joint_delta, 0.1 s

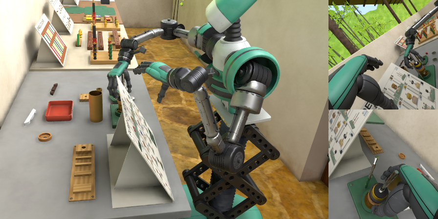R joints 96 63 -91 113 96 -48 15, 479 -115 945, -18 22 -96, 78 62 0, 66, tips 15 6 125, 24 87 126, 6 87 125, -10 40 66, -21 39 59. L joints 29 27 25 129 92 -94 -20, 410 206 1118, 31 -52 -80, -41 69 -60, 96, tips 15 12 123, 21 -106 124, 4 -106 125, -13 -107 122, -28 -104 102. Torso joints 231. Base. Camera 584 1169 1536, -20 -86 -46, -98 19 7

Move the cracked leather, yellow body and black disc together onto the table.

R490499497499491510499501t500500500i500500500m500500500r500500500l500500500 B500500500
